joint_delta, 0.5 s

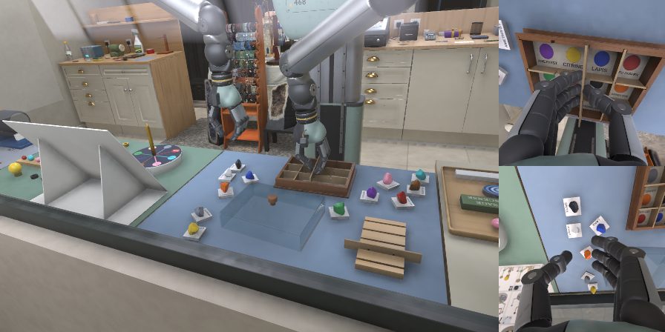R joints 99 46 -124 130 -65 -12 80, 371 -217 962, 1 0 -100, 0 100 0, 30, tips 0 -24 145, 23 23 147, 0 23 147, -23 23 147. L joints 83 0 -125 108 -65 -13 -72, 313 31 851, -4 14 -99, 3 -99 -14, 0, tips 0 9 144, 23 -6 147, 0 -6 146, -23 -6 146. Torso joints 856. Base. Camera 1168 245 1310, -80 -40 -45, -41 91 -9

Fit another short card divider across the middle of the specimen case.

R500500500500500500500501t500500500i500500500m500500500r500500500 L501500496502501497486500t500487494i500510496m500507497r500509496 B500500500
